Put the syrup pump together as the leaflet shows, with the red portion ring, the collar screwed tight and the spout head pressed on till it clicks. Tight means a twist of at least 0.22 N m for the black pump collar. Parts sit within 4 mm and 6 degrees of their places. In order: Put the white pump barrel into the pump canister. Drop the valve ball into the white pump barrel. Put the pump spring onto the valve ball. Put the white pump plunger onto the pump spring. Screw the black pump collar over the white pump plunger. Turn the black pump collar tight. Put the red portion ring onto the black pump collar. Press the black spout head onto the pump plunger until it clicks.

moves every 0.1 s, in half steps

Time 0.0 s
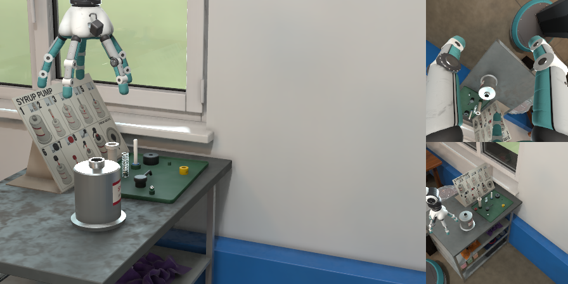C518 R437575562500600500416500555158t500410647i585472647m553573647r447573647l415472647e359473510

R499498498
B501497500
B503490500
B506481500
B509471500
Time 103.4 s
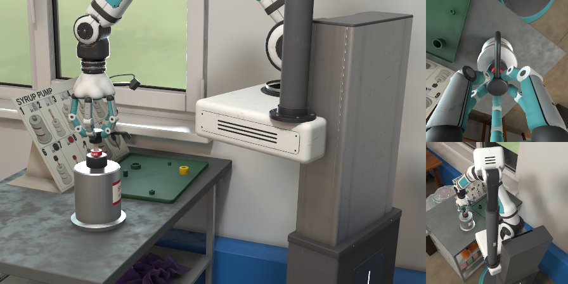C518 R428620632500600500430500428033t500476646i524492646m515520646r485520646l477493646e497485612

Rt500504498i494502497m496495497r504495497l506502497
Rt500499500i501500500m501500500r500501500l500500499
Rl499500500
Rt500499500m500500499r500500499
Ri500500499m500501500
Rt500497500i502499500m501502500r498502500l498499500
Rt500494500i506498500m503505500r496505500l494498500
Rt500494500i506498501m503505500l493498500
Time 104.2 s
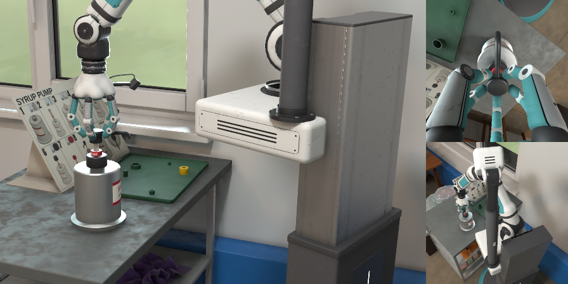C518 R428621632500600500430500428042t500471647i528491646m518524647r483523646l473491646e497485612

Rt500497500i503499500m501503500l496499500
R502496499t500499500m500501500r499501501
R502484499t500496500i503499500m502503500r498503501l496499500
R504468499t500493500i507498500m504506500r496506500l493498500
R504446501t500490500i510497500m506508500r494508500l490497500
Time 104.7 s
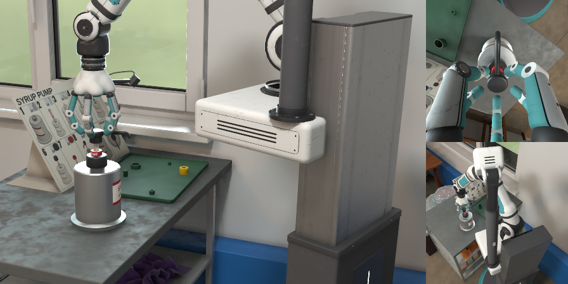C518 R428617632500600500430500428056t500464647i534489646m521529647r479529647l466489647e499484611

R503432501t500490500i511497500m506509500r494509500l489496500
R503426501t500491500i509497500m505507500r495508500l491497500
R502430499t500495500
R502446499
R503466501m501501500
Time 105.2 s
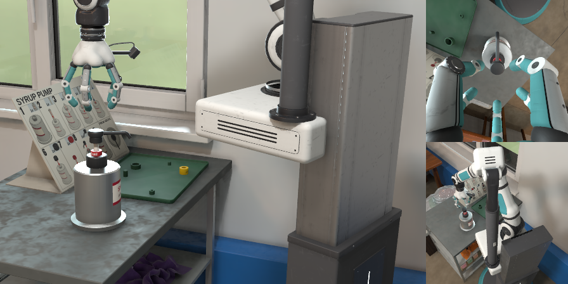C518 R428600632500600500430500428079t500452647i545485646m527538647r472539647l455485647e508478608

R503482501
hold
hold
hold
hold
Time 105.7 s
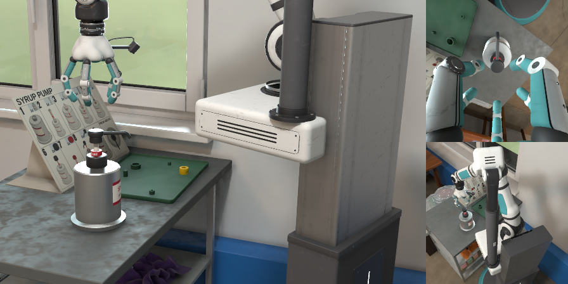C518 R428598632500600500430500428079t500452647i546485646m528539647r472539647l454485647e509478608

hold
hold
hold
hold
hold
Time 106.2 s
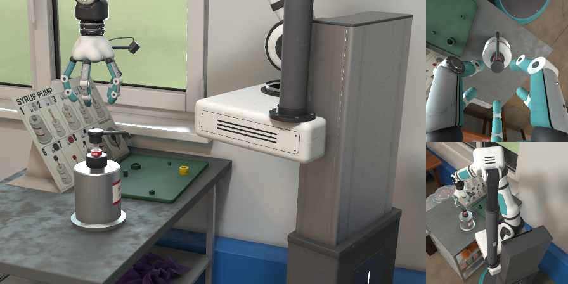C518 R428598632500600500430500428079t500452647i546485646m528539647r472539647l454485647e509478608

done
